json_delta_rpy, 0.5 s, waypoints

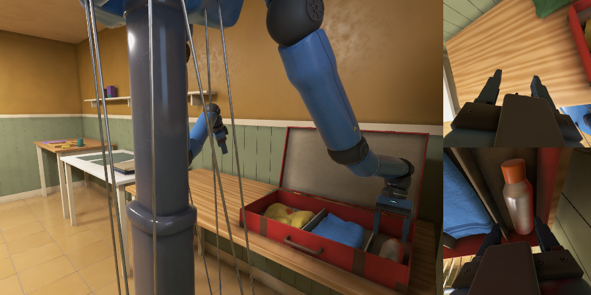R 504 -377 902, -34 -1 -94, 3 -100 0, 67. L 468 349 1117, 52 17 -84, -40 -81 -42, 60. Base. Camera -401 -463 1308, 72 68 -16, 69 -73 0

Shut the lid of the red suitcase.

{"right": {"position": {"x": -0.2, "y": 0.2, "z": 2.4}, "rotation": {"roll": 0.0, "pitch": 0.1, "yaw": 0.0}}, "left": {"position": {"x": -0.1, "y": 0.0, "z": 2.8}}}
